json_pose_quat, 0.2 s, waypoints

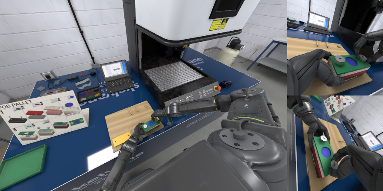R 395 -274 80, -1 0 -100, 77 63 0, 22, tips 9 22 104, 20 56 105, 5 57 104, -9 36 47, -18 35 43. L 389 -182 40, 0 -84 -55, -100 0 0, 51, tips 13 -9 104, 20 -73 105, 4 -72 105, -8 -36 48, -18 -35 43. Base. Head -26 47. Camera 125 -38 723, 61 -30 -73, -44 -90 0
{"right": {"position": [0.395, -0.274, 0.080], "rotation": [0.003, -0.428, -0.904, 0.001], "gripper": 0.022, "thumb": [0.009, 0.022, 0.104], "index": [0.020, 0.056, 0.105], "middle": [0.005, 0.057, 0.104], "ring": [-0.009, 0.036, 0.047], "little": [-0.018, 0.035, 0.043]}, "left": {"position": [0.389, -0.182, 0.040], "rotation": [0.338, 0.623, -0.621, 0.337], "gripper": 0.051, "thumb": [0.013, -0.009, 0.104], "index": [0.020, -0.073, 0.105], "middle": [0.004, -0.072, 0.105], "ring": [-0.008, -0.036, 0.048], "little": [-0.018, -0.035, 0.043]}, "base": [0.000, 0.000, 0.000], "head": [-0.454, 0.821]}

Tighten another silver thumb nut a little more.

{"right": {"position": [0.396, -0.275, 0.080], "rotation": [0.003, -0.339, -0.941, 0.001], "gripper": 0.020, "thumb": [0.013, 0.023, 0.105], "middle": [0.005, 0.058, 0.105], "ring": [-0.009, 0.034, 0.055], "little": [-0.017, 0.033, 0.050]}, "left": {"position": [0.389, -0.182, 0.041], "rotation": [0.338, 0.622, -0.622, 0.336], "gripper": 0.037, "thumb": [0.015, -0.041, 0.096], "index": [0.019, -0.055, 0.103], "middle": [0.005, -0.054, 0.101], "ring": [-0.009, -0.037, 0.047], "little": [-0.018, -0.035, 0.042]}}
